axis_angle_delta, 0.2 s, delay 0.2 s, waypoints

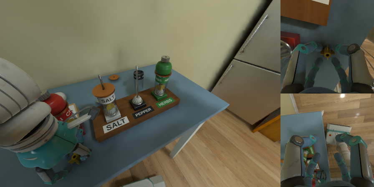R 296 -414 1124, -1 0 -100, -80 59 1, 49, tips 0 -31 123, 32 0 123, 0 32 123, -32 0 123. L 265 132 847, 0 0 -100, -29 -96 0, 32, tips 0 23 122, 23 0 122, 0 -23 122, -23 0 122. Base. Head -13 42. Camera 158 -18 1128, 73 -16 -67, -22 -98 0

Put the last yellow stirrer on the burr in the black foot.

right position: 0.0 0.0 0.0; gripper: 5.0; thumb: 0.0 0.0 0.0; index: 0.0 0.0 0.0; middle: 0.0 0.0 0.0; ring: 0.0 0.0 0.0
left position: 0.0 0.0 -0.4; gripper: 3.4; thumb: 0.0 0.1 0.1; index: 0.1 0.0 0.1; middle: 0.0 -0.1 0.1; ring: -0.1 0.0 0.1
base: 0.0 0.0 0.0
head: 0.0 -0.2
